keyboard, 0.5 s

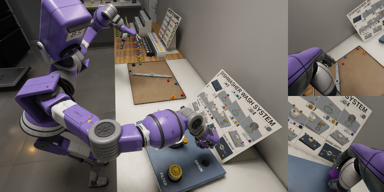R 262 610 357, -1 100 0, 100 1 0, 20, tips 15 28 124, 24 63 126, 6 63 125, -10 43 56. L -86 397 915, 0 100 0, -99 0 -16, 96, tips 15 12 123, 21 -106 124, 4 -106 125, -13 -107 122. Base. Camera 730, 0 66 75, 100 1 0

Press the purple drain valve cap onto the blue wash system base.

R> d14 f11 s44 e2 x15
